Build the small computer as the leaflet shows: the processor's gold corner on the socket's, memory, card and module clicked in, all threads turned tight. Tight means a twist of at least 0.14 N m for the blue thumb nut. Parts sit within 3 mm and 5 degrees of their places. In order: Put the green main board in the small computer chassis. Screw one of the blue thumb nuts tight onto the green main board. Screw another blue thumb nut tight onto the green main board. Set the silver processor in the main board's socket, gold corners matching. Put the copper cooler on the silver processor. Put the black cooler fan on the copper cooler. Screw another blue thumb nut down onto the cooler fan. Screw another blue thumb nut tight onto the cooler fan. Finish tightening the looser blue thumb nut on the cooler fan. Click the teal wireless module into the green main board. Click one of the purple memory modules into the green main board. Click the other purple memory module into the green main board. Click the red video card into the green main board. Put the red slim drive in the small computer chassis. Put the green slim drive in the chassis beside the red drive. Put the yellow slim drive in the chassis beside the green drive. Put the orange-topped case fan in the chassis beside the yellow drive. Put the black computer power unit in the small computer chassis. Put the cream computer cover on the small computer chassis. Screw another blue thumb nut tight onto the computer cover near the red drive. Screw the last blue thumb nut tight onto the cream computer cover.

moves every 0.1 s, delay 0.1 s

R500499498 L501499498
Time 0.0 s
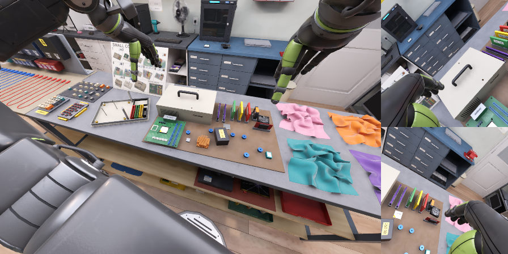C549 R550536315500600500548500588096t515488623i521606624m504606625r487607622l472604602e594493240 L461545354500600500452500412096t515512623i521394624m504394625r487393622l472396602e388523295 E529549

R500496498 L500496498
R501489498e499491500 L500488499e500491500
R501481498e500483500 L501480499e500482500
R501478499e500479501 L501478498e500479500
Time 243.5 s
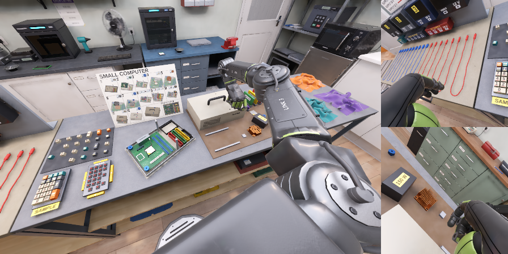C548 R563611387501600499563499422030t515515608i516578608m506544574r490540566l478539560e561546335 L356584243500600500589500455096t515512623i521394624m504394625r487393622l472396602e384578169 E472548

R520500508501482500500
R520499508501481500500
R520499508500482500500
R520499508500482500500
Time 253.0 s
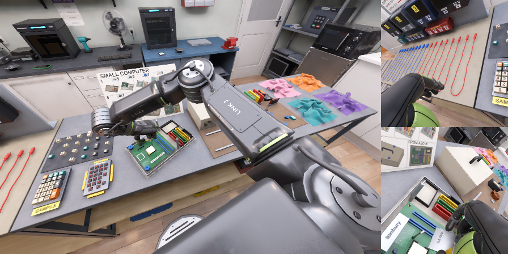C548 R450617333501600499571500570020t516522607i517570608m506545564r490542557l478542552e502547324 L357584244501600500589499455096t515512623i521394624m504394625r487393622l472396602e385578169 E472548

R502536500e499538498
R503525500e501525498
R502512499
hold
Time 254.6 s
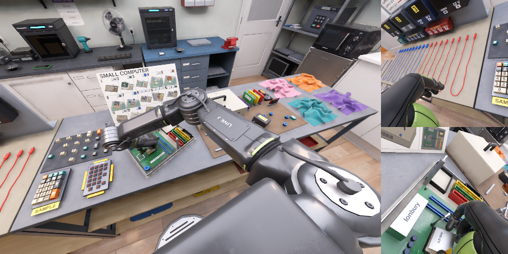C548 R450633332500600499571500571020t516522607i517570608m506545564r490542557l478542552e502559324 L356584244500600500589500455096t515512623i521394624m504394625r487393622l472396602e384578169 E472548

hold
hold
R501501499
R501503499
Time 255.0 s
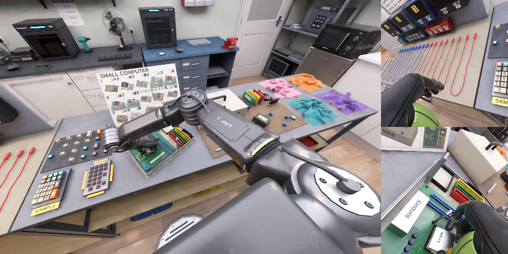C548 R450633332500600499570501571020t516522607i517570608m506545564r490542557l478542552e502559324 L357584244500600500589500455096t515512623i521394624m504394625r487393622l472396602e384578169 E472548

R501504499
R501503499
hold
hold
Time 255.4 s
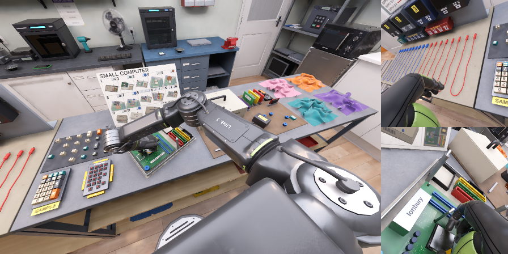C548 R449635332500600499570501571020t516522607i517570608m506545564r490542557l478542552e502560323 L356584244500600500589500455096t515512623i521394624m504394625r487393622l472396602e384578169 E472548

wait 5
R501500499t500502499i501497499
Rt499500500i500499500
Rt500498500i500502500
Rt499495501i499505500
Rt499494500i499509500m500499503r500500502l500500502
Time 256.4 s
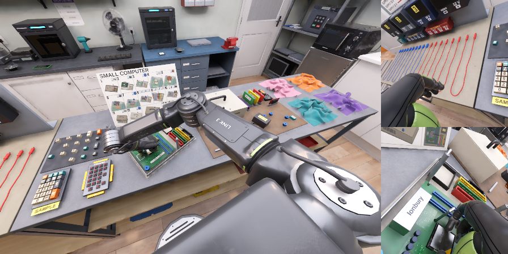C548 R449635332500600499570501571023t516520607i517572608m506545564r490542557l478542552e502560323 L356584244500600500589500455096t515512623i521394624m504394625r487393622l472396602e384578169 E472548

Rm500499505r500499504l500498504
Rt500498499i499503499m500500506l500499503
Rm500500506r500501503l501498504
Rt501500500m500500505r500500503
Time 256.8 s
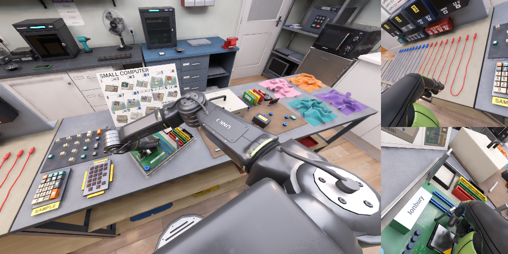C548 R449635332500600499570501571030t515516607i516578607m506544571r490542561l478540556e502560323 L357584244501600500589500455096t515512623i521394624m504394625r487393622l472396602e384578169 E472548

Rl501499503
R501493500r500500502
R502483500m500500501r500500502l500500502
R502478500r500499501l500500501
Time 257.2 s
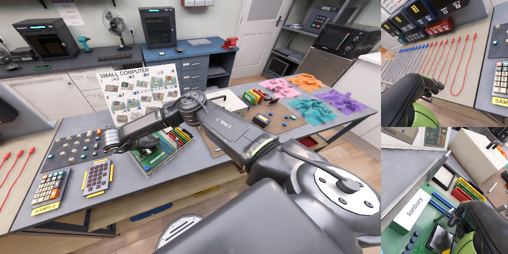C548 R449632332500600499570501571030t516516607i516578607m506544574r490542564l479539559e502559324 L357584244501600500589500455096t515512623i521394624m504394625r487393622l472396602e384578169 E472548

R501480500r500499501
R501487499
Rr500499501
R502498500
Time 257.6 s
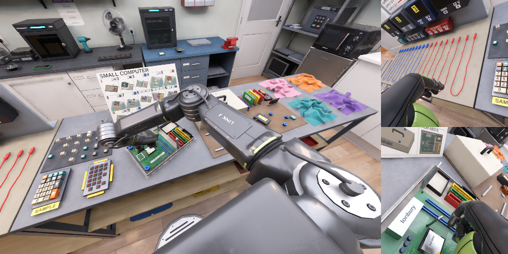C548 R449626332500600499570501571030t516516607i516578607m506544574r490541565l479539560e503555324 L356584244500600500589500455096t515512623i521394624m504394625r487393622l472396602e384578169 E472548

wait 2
R501499499t500500501i500501503m500500501
Rt501496508i500507511m499501512
Rt501487515i503517517m499510532
Rt498478514i503524512m499539546
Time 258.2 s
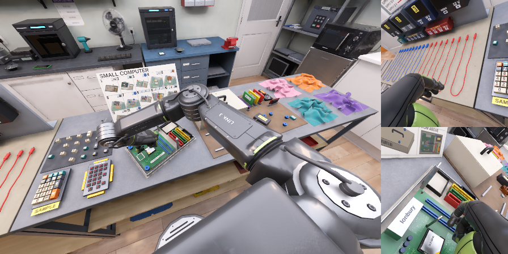C548 R449626332500600499570501571035t517513612i516583616m506544582r490540566l479539560e503555324 L356584244500600500589500455096t515512623i521394624m504394625r487393622l472396602e384578169 E472548

Rt498478507i505518505m501559536
Rt500486502i505506501m501543517
Rt501494500i505502500m501524501
Rt500498500m501511500
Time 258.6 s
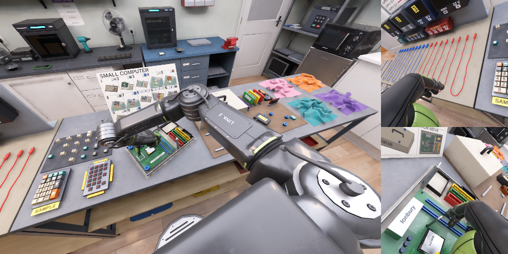C548 R449626332500600499570501571096t516489623i522604625m506598626r490540566l479539560e503555324 L356584244500600500589500455096t515512623i521394624m504394625r487393622l472396602e384578169 E472548

hold
Rm500504500
R501490500t499511501i500488501m500489500
R501473500t500515501e500479501
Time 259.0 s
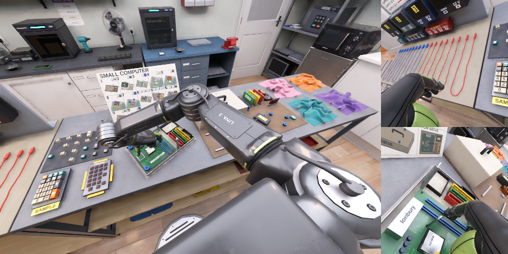C548 R449626332500600499570501571096t515489623i524605624m506606625r490540566l479539560e503554325 L356584244500600500589500455096t515512623i521394624m504394625r487393622l472396602e384578169 E472548

R505460501500501501500t500514501i500487500m500488500e503462501
R511453502t500502500i499500500m500499500e509454503
R524460505500502500500t500511500i500494500m500493499r500500498l500500499e517457505
R540476509500503499500t500503500i500498500m500499500r500501500l501500500e531470511
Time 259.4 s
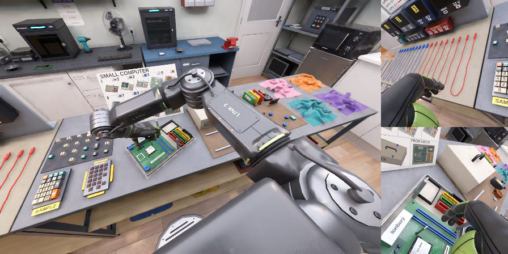C548 R452609333499600499571501570076t515502625i523593626m506594626r490540566l479539560e508536327 L357585244501600500589499455096t515512623i521394624m504394625r487393622l472396602e385578169 E472548

R550491512499504499500t500513500i500492500m500494500r500500499l500500499e539483514
R554497514499505500500t500497500i500499500m500498500r500500501l500500501e540481511
R554499513500505500500e542483509
R553498512500504499500i500502500
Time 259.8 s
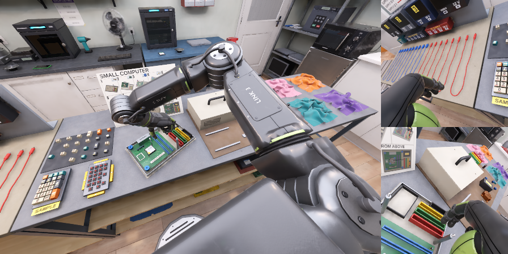C548 R474605338499600499576502566063t515510625i523587626m506589625r490540566l478539559e527528332 L356584244500600500589500455096t515512623i521394624m504394625r487393622l472396602e384578169 E472548

R552499512500504499500
R552499513500505500500
R553499513500505500500
R554499513500504499500
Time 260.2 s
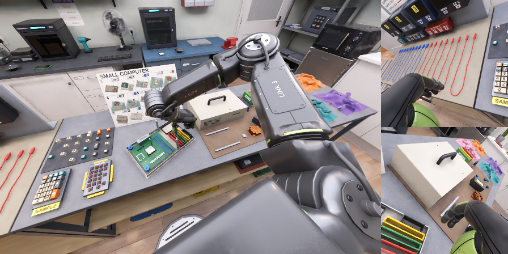C548 R496605344499600499580502560068t515505625i524588626m506589625r490540566l478539560e549527334 L356585244501600500589500455096t515512623i521394624m504394625r487393622l472396602e384578169 E472548

R554500512500505499500
R553499512500505500500
R553499513500504500500
R552499513500504499500
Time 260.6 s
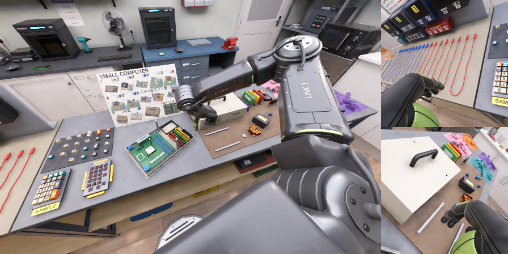C548 R520605350499600499584502555068t515505625i523588626m506589625r490540566l478539560e571529330 L356585244501600500589500455096t515512623i521394624m504394625r487393622l472396602e384578169 E472548

R553500512500505499500
R553501512501505499500
R553504512501504500500
R553507511500504500500e541523473
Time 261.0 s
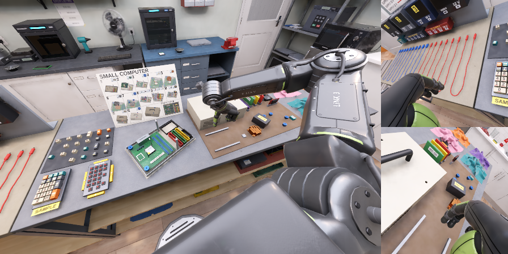C548 R543606355499600499587501549068t515505625i523588626m506589625r490540566l478539560e592535320 L356585244501600500589500455096t515512623i521394624m504394625r487393622l472396602e384578169 E472548

R552510510500505499500e536526473
R551513509501505499500e531526473
R550515508501504500500e528522472
R550516508500504500500e523516473
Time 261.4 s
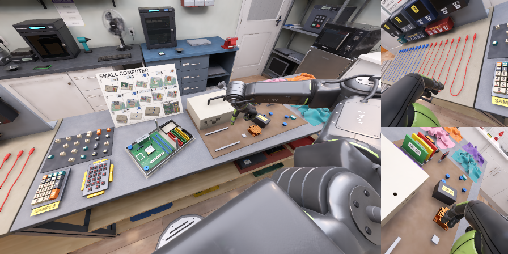C548 R565611360499600499590501543068t515505625i523588626m506589625r490540566l478539560e606546308 L356584244500600500589500455096t515512623i521394624m504394625r487393622l472396602e384578169 E472548

R550516508501504499500
R549517508501504499500
R538518506501504500500
R520521503
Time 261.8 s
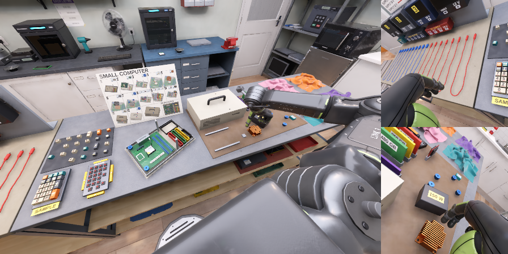C548 R587619364499600499593501537068t515505625i523588626m506589625r490540566l478539560e612551299 L356584244500600500589500455096t515512623i521394624m504394625r487393622l472396602e384578169 E472548

R505517501
R500508500
hold
hold
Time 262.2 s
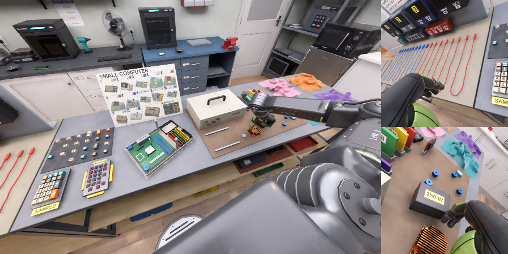C548 R590625364500600500593501536068t515505625i523588626m506589625r490540566l478539560e612551299 L356584244500600500589500455096t515512623i521394624m504394625r487393622l472396602e384578169 E472548

hold
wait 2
R499499500
hold
R499499500
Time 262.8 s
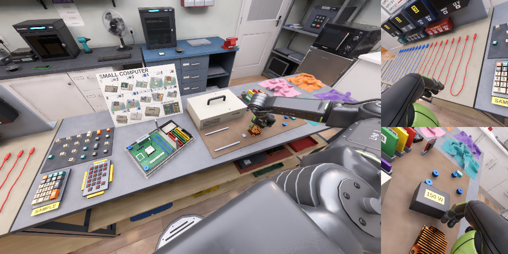C548 R590625364499600500593500536068t515505625i523588626m506589625r490540566l478539560e612551299 L356584244500600500589500455096t515512623i521394624m504394625r487393622l472396602e384578169 E472548

hold
hold
R500510499
R500521499499500499500
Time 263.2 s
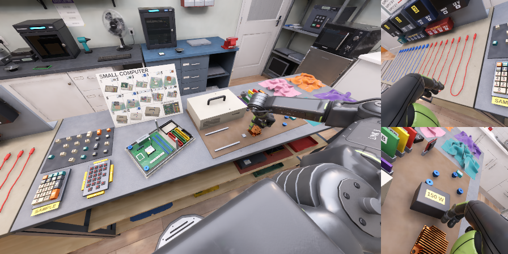C548 R590625364499600500593500536068t515505625i523588626m506589625r490540566l478539560e611550300 L356584244500600500589500455096t515512623i521394624m504394625r487393622l472396602e384578169 E472548

R500521499
R499514500
R500506499
R500501499
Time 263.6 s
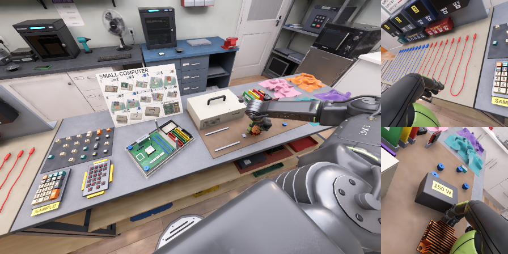C548 R590634364501600499593500536068t515505625i523588626m506589625r490540566l478539560e609550303 L356584244500600500589500455096t515512623i521394624m504394625r487393622l472396602e384578169 E472548

hold
hold
Rt500503500i500496500m500495500
hold
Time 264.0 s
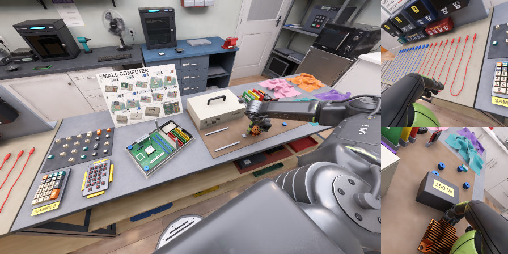C548 R590634364500600499593500536067t515506625i523588626m506588625r490540566l478539560e609550304 L356584244500600500589500455096t515512623i521394624m504394625r487393622l472396602e384578169 E472548

Rt500503500i500496500m500495500
Rt500503500i500496500m500501500
Rt500503500i500501500m500501500
Rt500503500i500501500
Rt500503500
Rt500503500
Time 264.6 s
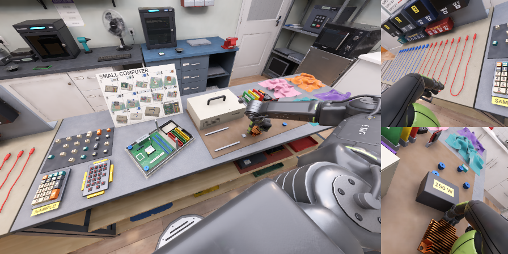C548 R590634364500600499593500536059t515512625i524586626m506586625r490540566l478539560e609550303 L356584244500600500589500455096t515512623i521394624m504394625r487393622l472396602e384578169 E472548

Rt500504500
hold
Rt500504500
hold
Rt500499500
Rt500510499i500495500m500494500r500500499l501500498
Rt501521496i499489500m500489499r500500497
Rt502528493i499485499m500486497l501500497
Rr500500497
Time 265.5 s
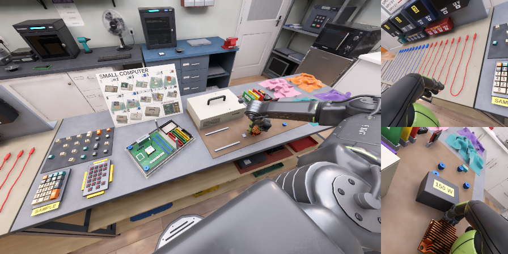C548 R590634364500600499593500536052t515517625i523584626m507584625r490540564l479539558e609550303 L356584244500600500589500455096t515512623i521394624m504394625r487393622l472396602e384578169 E472548

Rt502528493i499484498m499484497r500500497l501500497
Rr500500497
Rr500500497l500501498
Rm500485497r500500497l500500498
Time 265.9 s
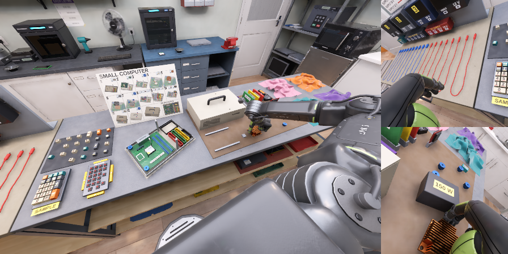C548 R590634364500600499593500536051t515517625i523583625m506584625r490540560l479539555e609550303 L356584244500600500589500455096t515512623i521394624m504394625r487393622l472396602e384578169 E472548

R500498499
R500494499t502529492r500501498l500501498
R500490500
R500485500
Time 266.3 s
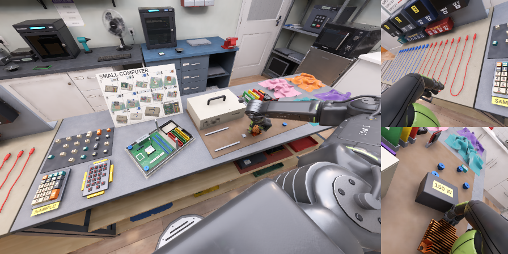C548 R590632364500600499593500536051t515517624i524583625m507584625r490541558l479540552e610550303 L356584244500600500589500455096t515512623i521394624m504394625r487393622l472396602e383578169 E472548

R497479498500499500500r499501499l500501499
R484474495500498500500
R469472492500498500500
R460470491501497500500r500501499l500501499
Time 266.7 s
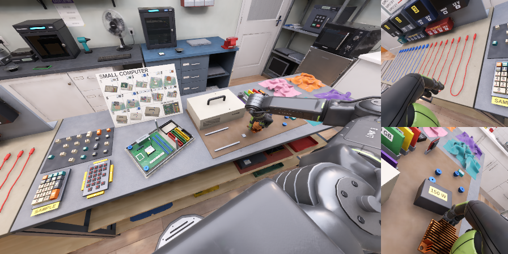C548 R582622362500600499592500538051t515517624i524583625m507584625r490542557l478541552e610550302 L356584244500600500589500455096t515512623i521394624m504394625r487393622l472396602e383578169 E472548

R457471490500496500500
R455471490500496500500
R455473489500497500500
R453476489499496500500
